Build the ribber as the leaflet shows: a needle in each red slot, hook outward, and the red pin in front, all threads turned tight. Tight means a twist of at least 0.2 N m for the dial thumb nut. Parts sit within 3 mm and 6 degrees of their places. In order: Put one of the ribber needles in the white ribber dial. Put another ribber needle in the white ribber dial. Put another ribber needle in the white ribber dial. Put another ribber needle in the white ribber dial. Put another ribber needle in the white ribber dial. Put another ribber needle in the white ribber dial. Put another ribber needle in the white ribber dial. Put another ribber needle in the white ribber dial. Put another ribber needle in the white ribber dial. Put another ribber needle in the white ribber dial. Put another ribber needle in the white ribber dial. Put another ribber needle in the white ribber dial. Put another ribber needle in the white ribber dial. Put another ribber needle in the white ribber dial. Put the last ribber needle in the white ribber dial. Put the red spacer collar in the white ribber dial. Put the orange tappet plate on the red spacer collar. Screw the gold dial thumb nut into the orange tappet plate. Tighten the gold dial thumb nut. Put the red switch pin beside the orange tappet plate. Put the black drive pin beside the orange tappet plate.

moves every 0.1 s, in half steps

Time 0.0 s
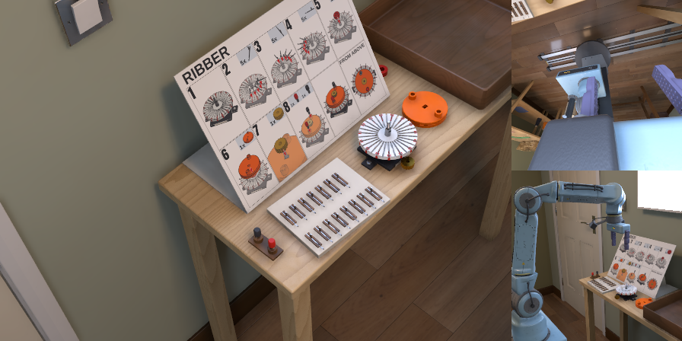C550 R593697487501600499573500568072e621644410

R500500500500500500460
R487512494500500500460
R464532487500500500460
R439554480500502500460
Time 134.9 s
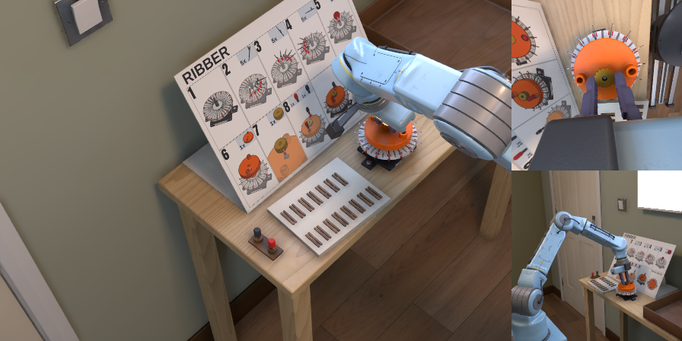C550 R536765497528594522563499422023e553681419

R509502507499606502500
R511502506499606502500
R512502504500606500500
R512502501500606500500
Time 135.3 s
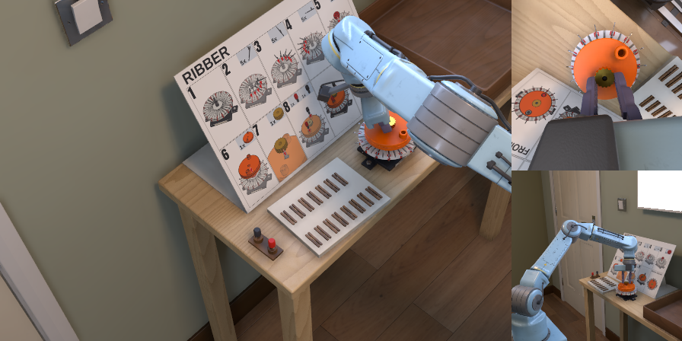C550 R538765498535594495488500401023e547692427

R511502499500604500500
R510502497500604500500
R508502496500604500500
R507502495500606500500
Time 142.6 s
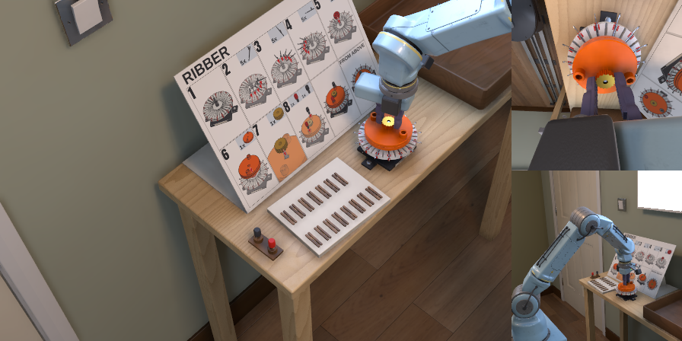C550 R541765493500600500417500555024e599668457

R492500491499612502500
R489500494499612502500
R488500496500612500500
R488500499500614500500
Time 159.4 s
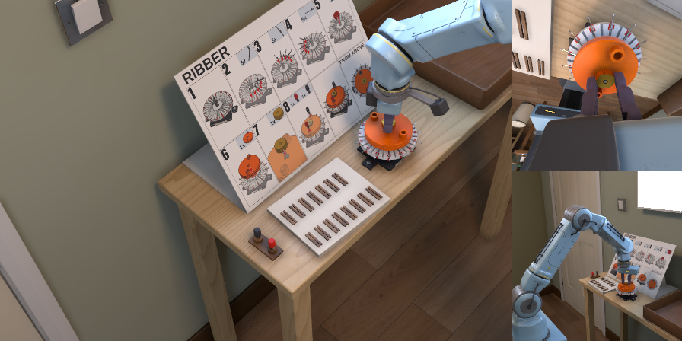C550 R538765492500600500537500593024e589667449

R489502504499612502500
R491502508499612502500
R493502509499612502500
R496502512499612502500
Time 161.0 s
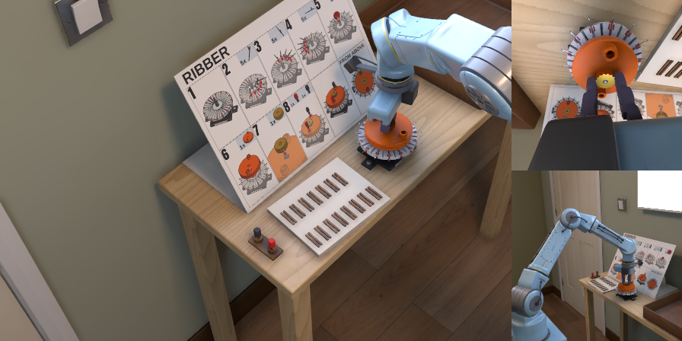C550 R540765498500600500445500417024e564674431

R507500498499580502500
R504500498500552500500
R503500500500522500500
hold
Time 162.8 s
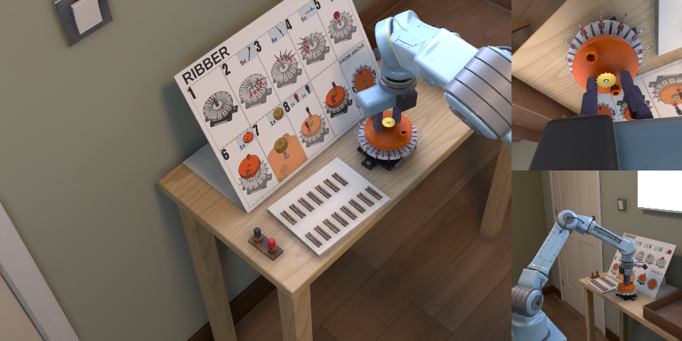C550 R542765497500600500409500458031e559677426

R500490500
R501480498500496500491
R488470486500470500500
R470470471500442500500
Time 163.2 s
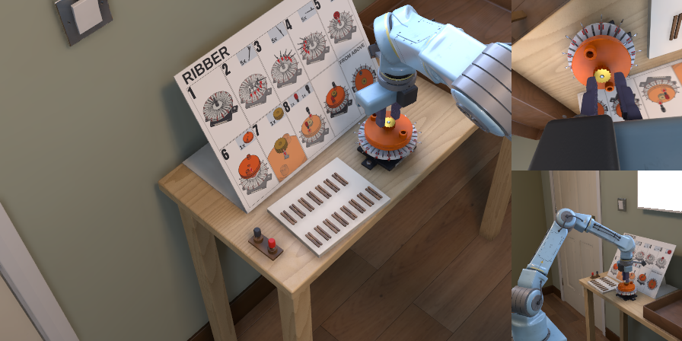C550 R540760495500600500417500445022e560675425

R450482453500416500500
R437494438500400500500
R429498431500392500500
R429498431500394500500
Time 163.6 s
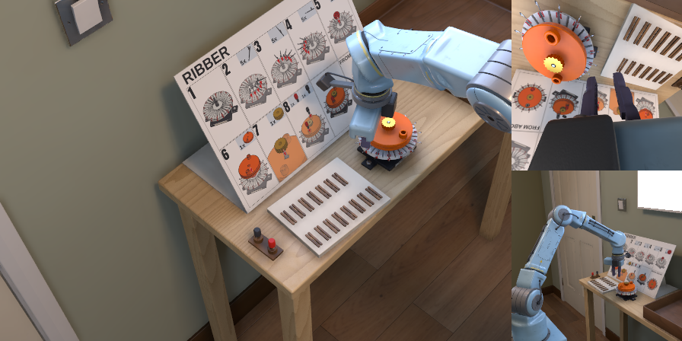C550 R526759482500600500477500403022e564670421

R428500430500392500500
R429500429500392500500
R429500431500392500500
R429500431502392501500
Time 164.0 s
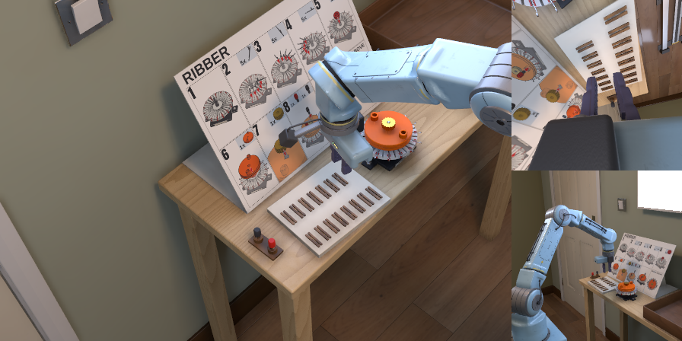C550 R510759467500600500555500416022e564669418

R429500431502392501500
R429500431501392498500
R429500431501394498500
R429500429500392500500
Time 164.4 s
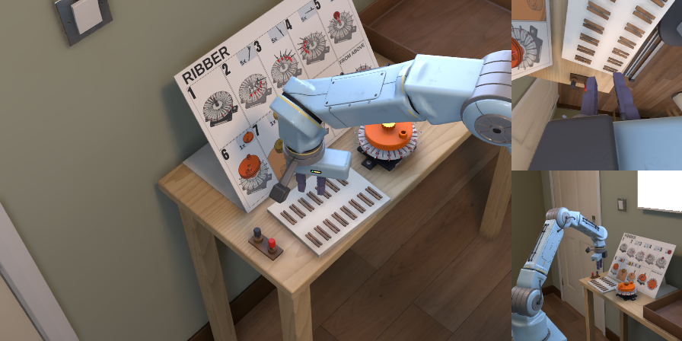C550 R495759452500600500598500483022e561672418

R431502430500392500500
R430506434500394500500
R437526440500398500500
R448548449500410500500
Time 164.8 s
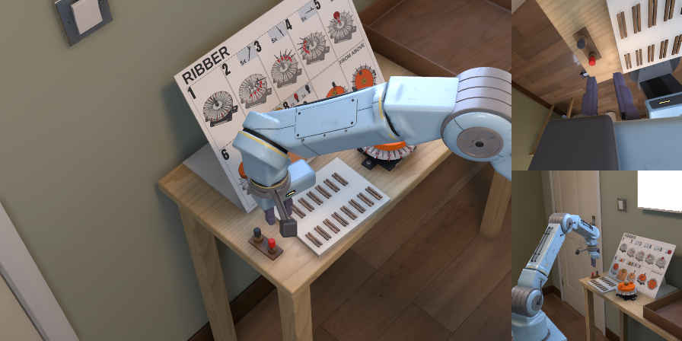C550 R481763438501600500582500557022e554679418

R470556471502444501500
R490550490
R500530500
hold
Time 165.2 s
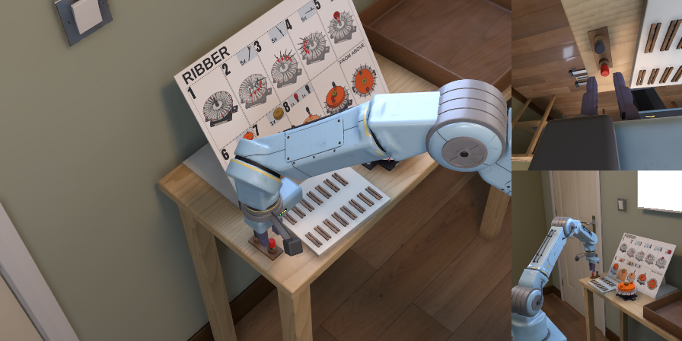C550 R478771436500600500572500569022e550684418

hold
hold
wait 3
R502508501
R503514502498500499500
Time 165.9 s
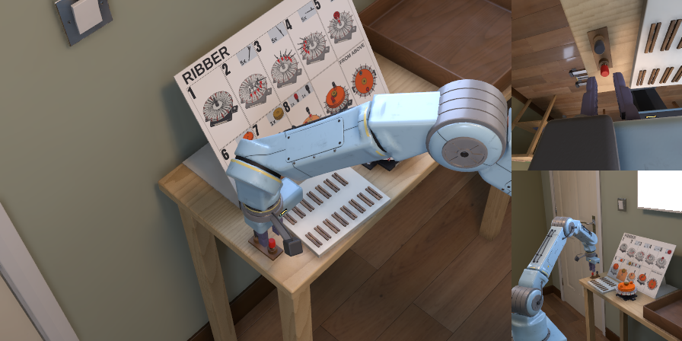C550 R478772436500600500572500569022e550684418

R503520502
R503522502
R503518502
R503510505
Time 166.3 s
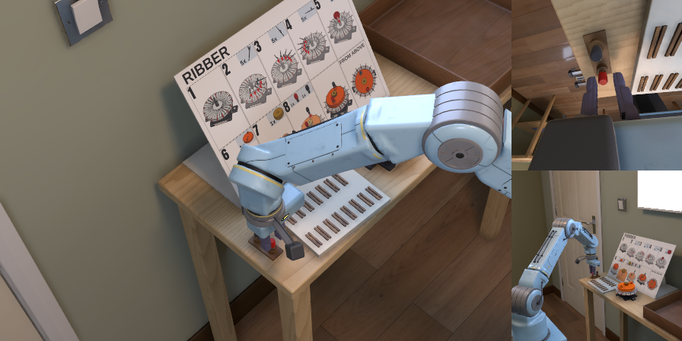C550 R479776436501600500572500569022e549686419

R502504504
hold
R500500500500500500478
R501500498
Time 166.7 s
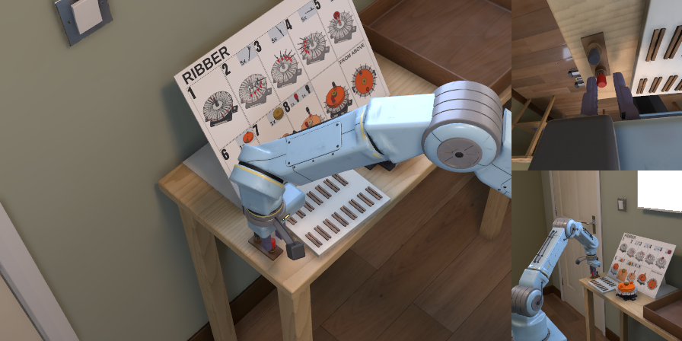C550 R479776437500600500572500569022e549686420

hold
hold
hold
hold
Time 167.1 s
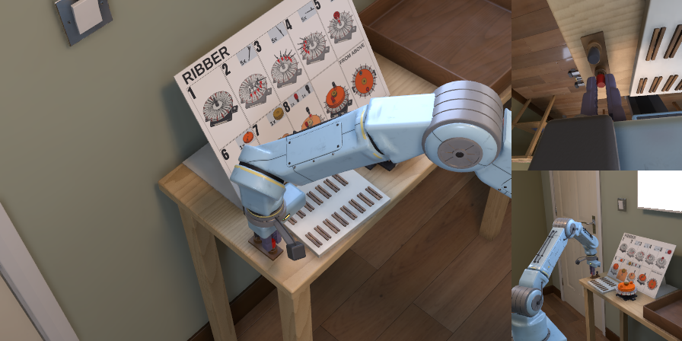C550 R480777437500600500572500569012e549686420

hold
hold
R500466500
R503432502
R520408516
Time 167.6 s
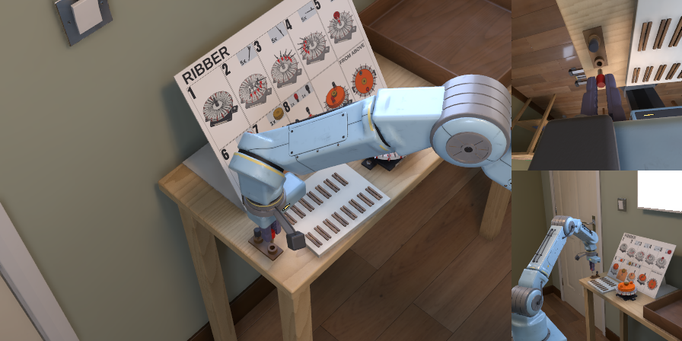C550 R480767437500600500572500569012e551683419

R540410534
R569440557
R593478573
R602498583
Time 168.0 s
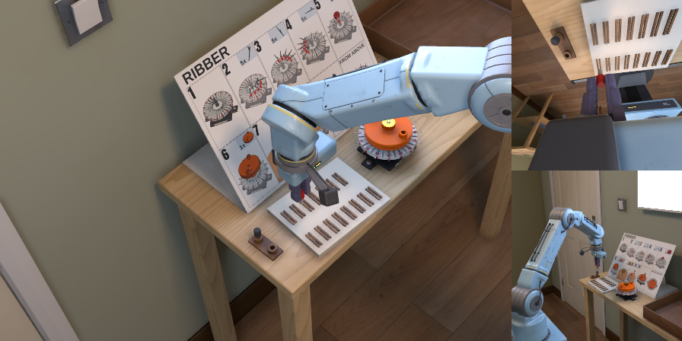C550 R496757450500600500572500569012e564671423

R604498582
R604500582
R602500583
R601500582
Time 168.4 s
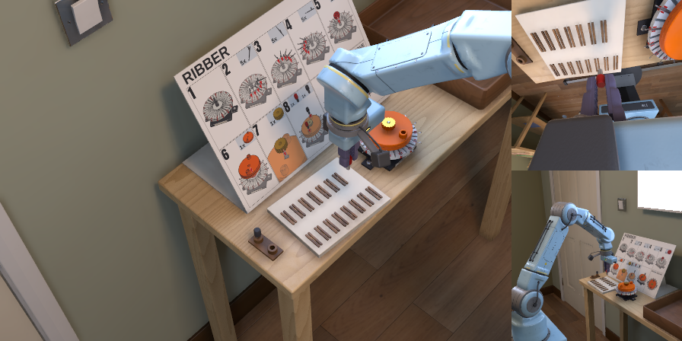C550 R519757468500600499572500569012e577664430

R602500583501500498500
R600500579
R594500574
R572504557
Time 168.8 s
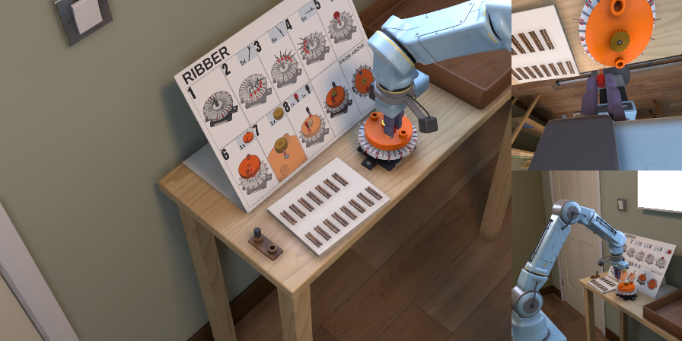C550 R540757484500600500572500569012e588660436

R546506539
R521506519
R508502506
hold
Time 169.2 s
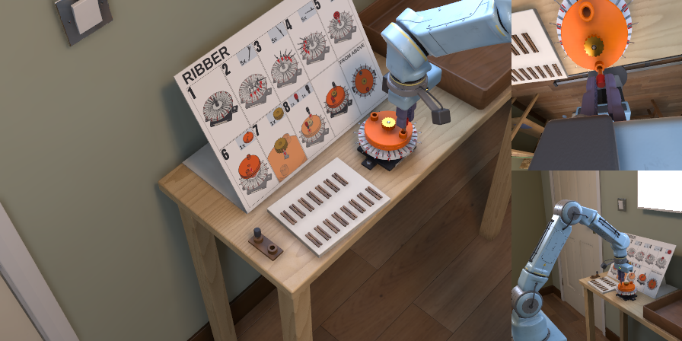C550 R544758488501600500572500569012e590660439

hold
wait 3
R499510502
R499520502
R500522500
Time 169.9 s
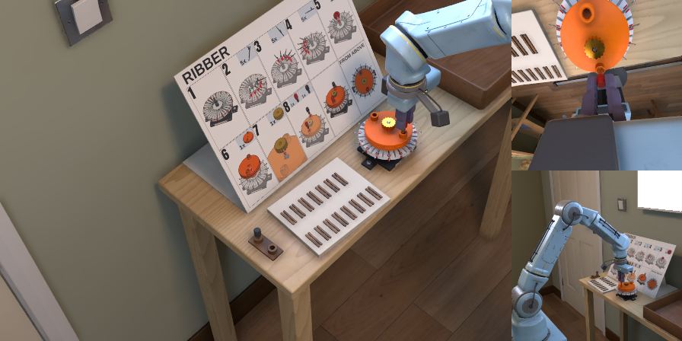C550 R544760488501600500572500569012e590661439

R498516499
R500510500
hold
hold
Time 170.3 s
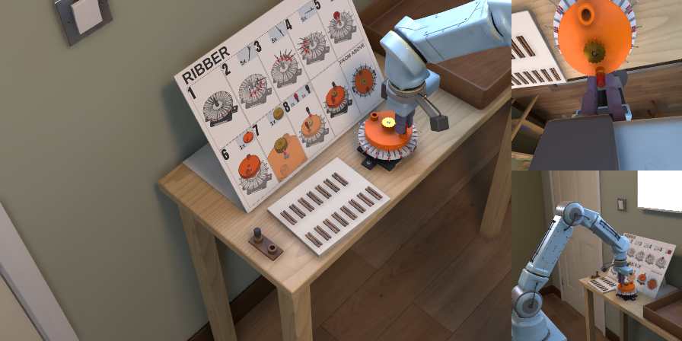C550 R544762488501600500572500569012e589662440

R500502500500500500510
hold
hold
hold
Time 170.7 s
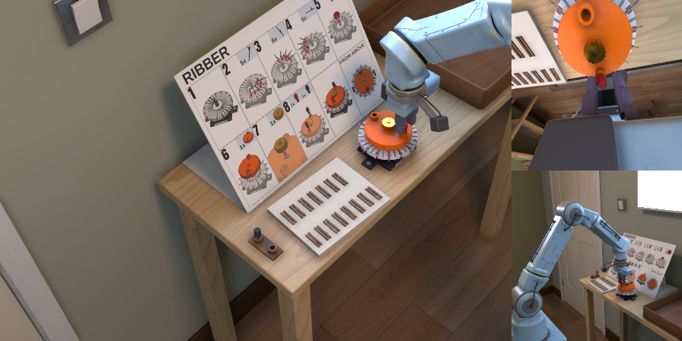C550 R544762488501600500572500569022e589662440

hold
hold
R498490499
R492480494
R475474483
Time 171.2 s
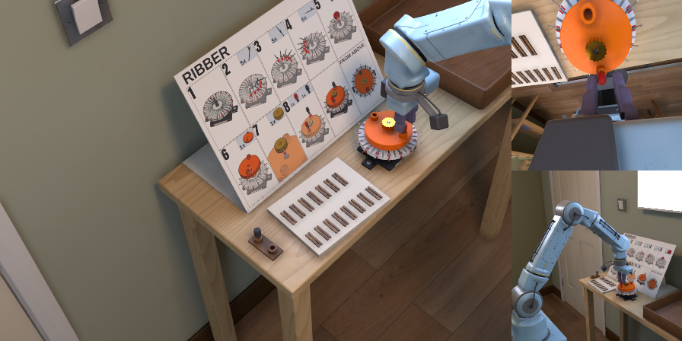C550 R543760487500600500572500569022e589661439

R454476471
R423484452
R403496436
R391500429
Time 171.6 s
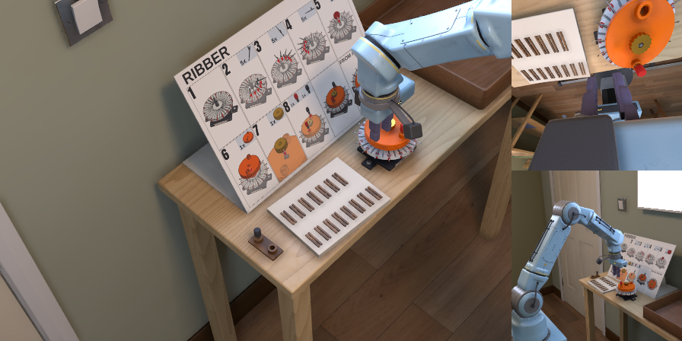C550 R528757478501600500572500569022e583662435

R392500430
R391500429
R391500429
R389500430
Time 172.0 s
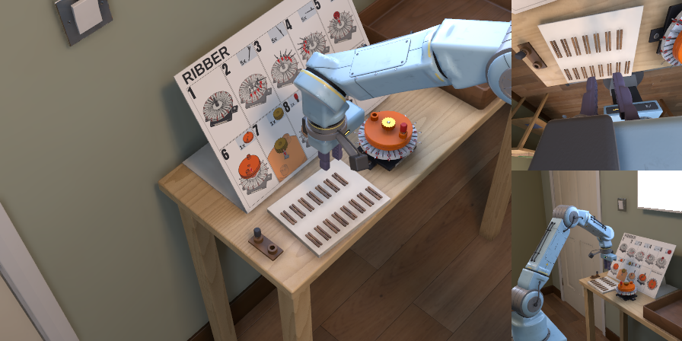C550 R504756463501600500572499569022e569669429

R389500430
R391502429
R396508431500500503500
R414536445
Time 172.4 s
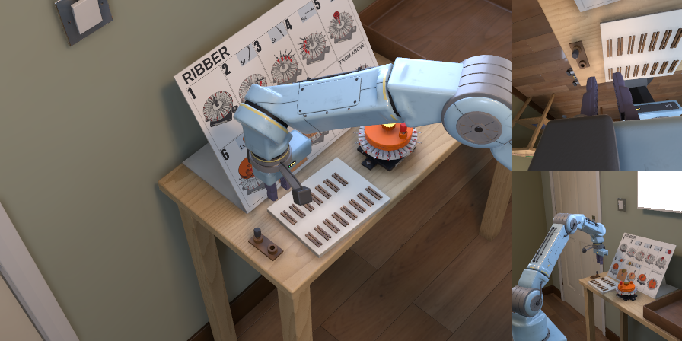C550 R481757448501600500572499569022e554680423

R435564459
R465570480
R488556493
R500530500
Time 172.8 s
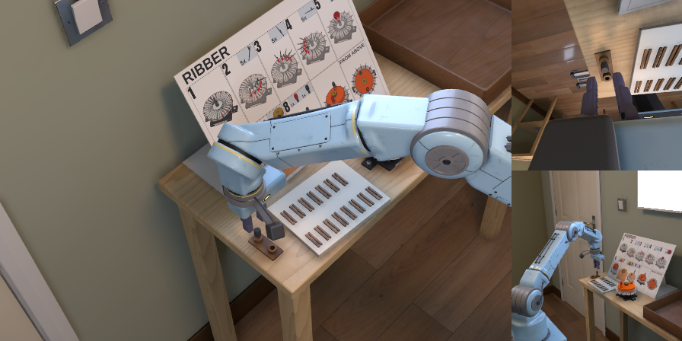C550 R472770442500600500572500569022e546691421

hold
hold
hold
hold
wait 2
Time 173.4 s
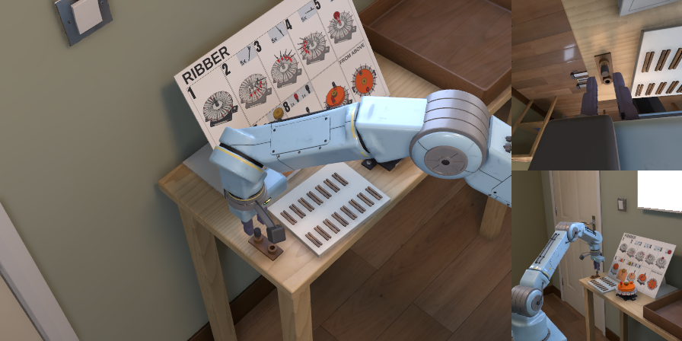C550 R472771442500600500572500569022e546691422

R502508501
R503516502498500499500
R503522502
R503522502
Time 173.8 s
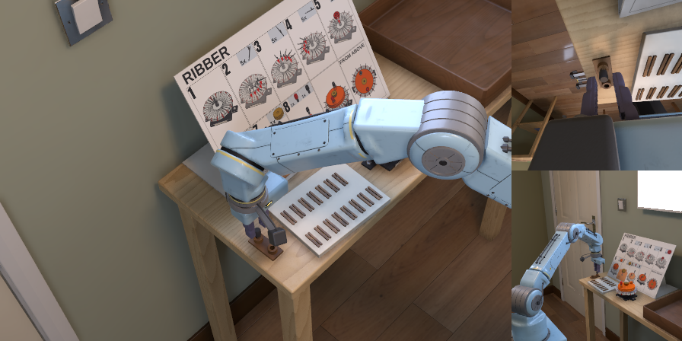C550 R472775442501600500572500569022e545692422

R503516502
R505510504
R503504502
hold
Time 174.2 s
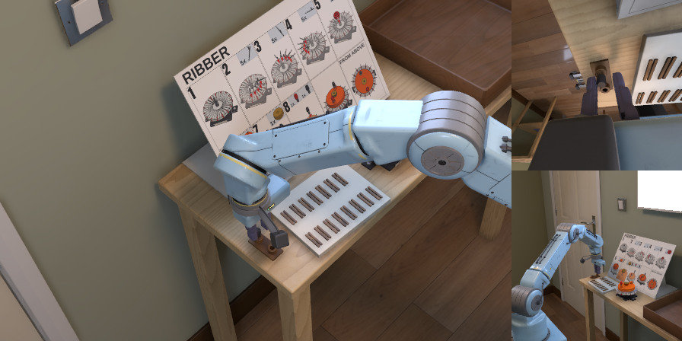C550 R473777443500600500572500569022e545693423

R500498500500500500478
R500500500
hold
hold
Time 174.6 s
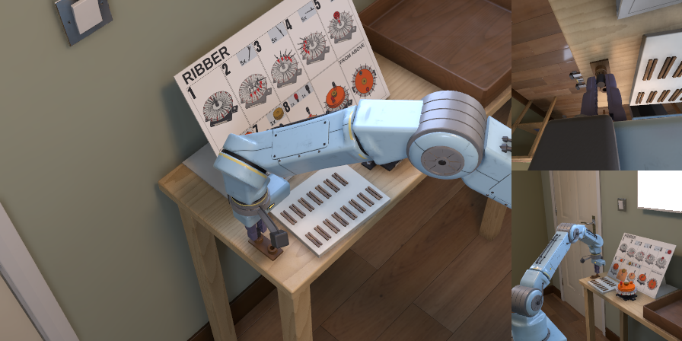C550 R473777443501600500572500569012e545693423

hold
hold
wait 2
R500466500
R503432502
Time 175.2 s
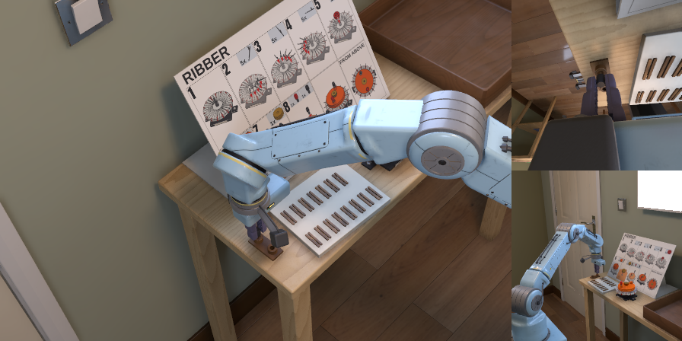C550 R473776443501600499572500569012e546692423

R519408518
R537412537
R564440564
R584478581
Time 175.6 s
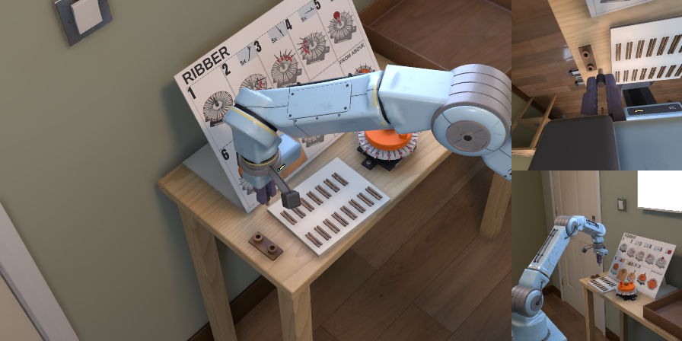C550 R481757450500600500572500569012e554681425

R592498593
R594498594
R593500592
R594500594
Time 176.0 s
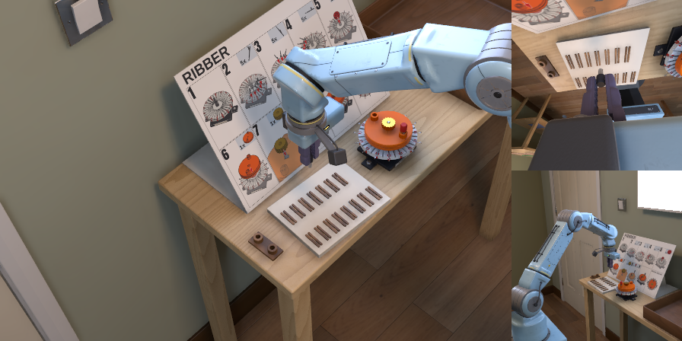C550 R501757471500600499572500569012e567673434

R593500592
R592500590
R592500590
R587500587501500498500
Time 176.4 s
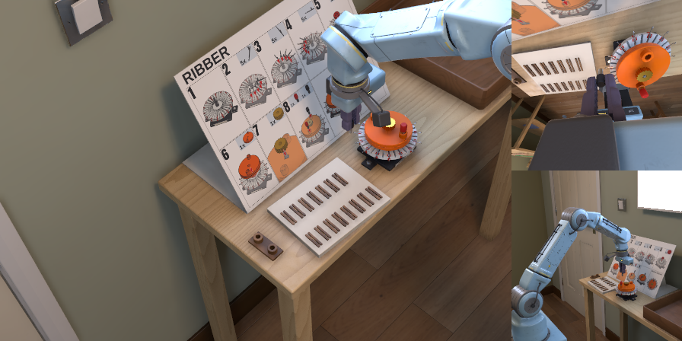C550 R521757490500600499572500569012e577670443

R568504566
R542508541
R518506519
hold
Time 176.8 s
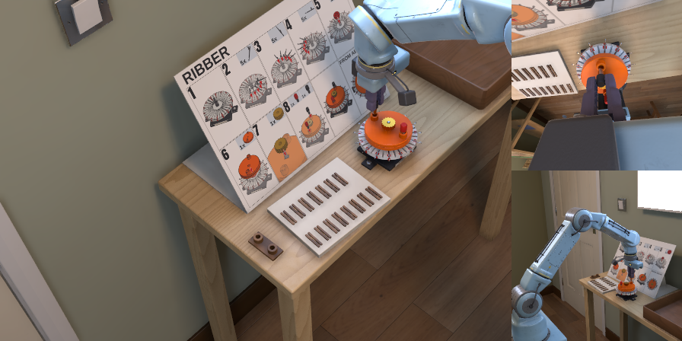C550 R532758500501600499572500569012e582670447

R500500500
R500500500
hold
hold
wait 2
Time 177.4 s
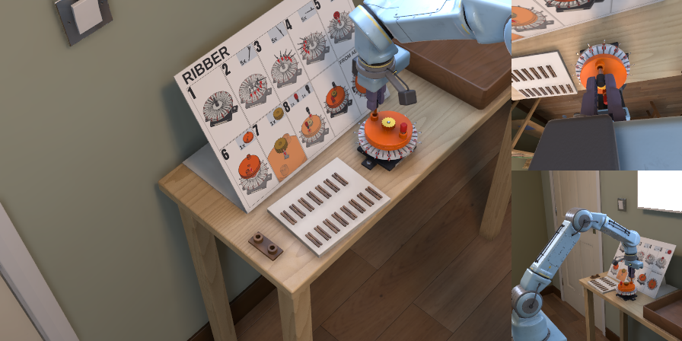C550 R532758500501600500572500569012e582670447

R500510500
R498518499
R498520499
R500516500502500501500
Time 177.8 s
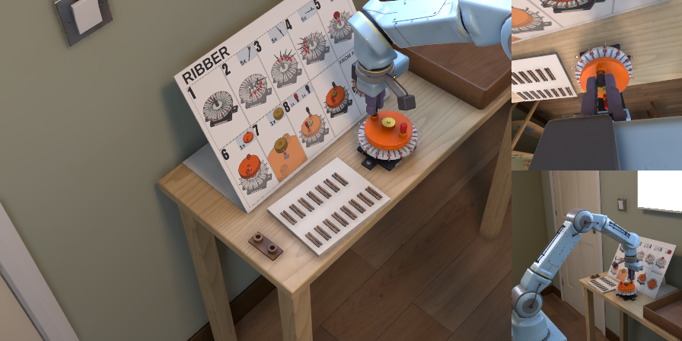C550 R532761500501600499572500569012e581671448

R500510500
hold
hold
R500500500500500500510
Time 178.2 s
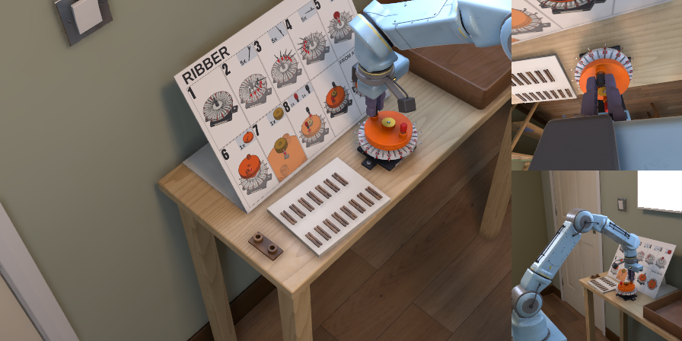C550 R532762500500600500572500569012e581671448

hold
hold
hold
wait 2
R498490499
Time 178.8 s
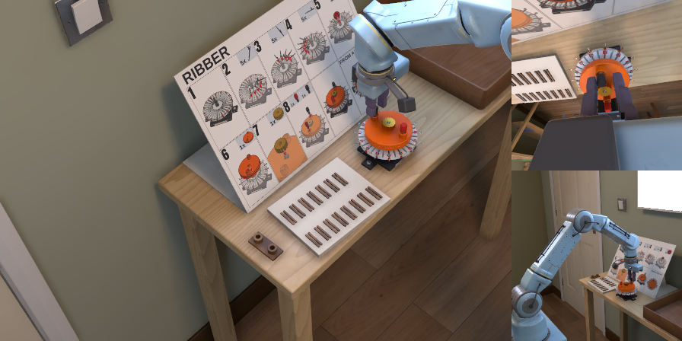C550 R532762500500600500572500569022e581671448

R498478496500500500540
R505456497500500500540
R520440498500500500540
R561440494500500500539
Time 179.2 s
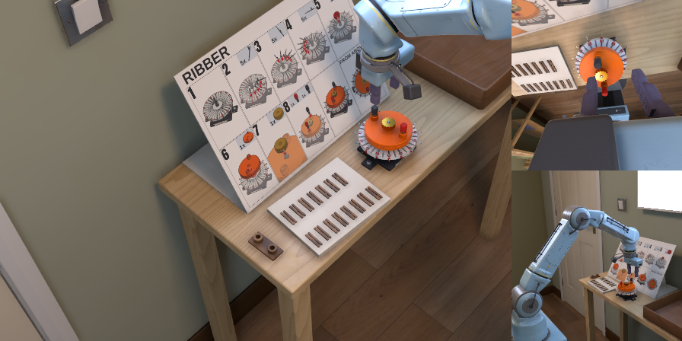C550 R534752500500600500572500569053e584667445

R601454488
R622464487
R624470485
R622472487
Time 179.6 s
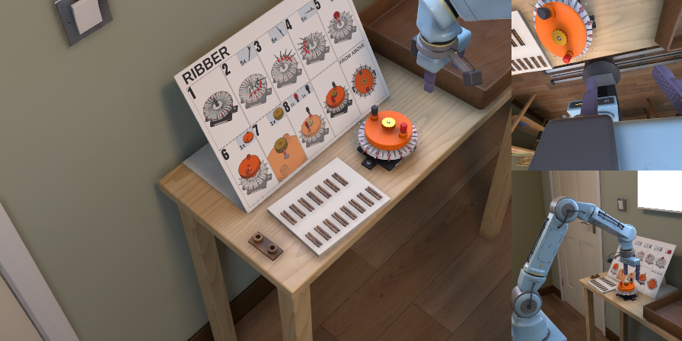C550 R560744496500600500572500569072e600656437

R615474486
R590480489
R560486491
R528494497
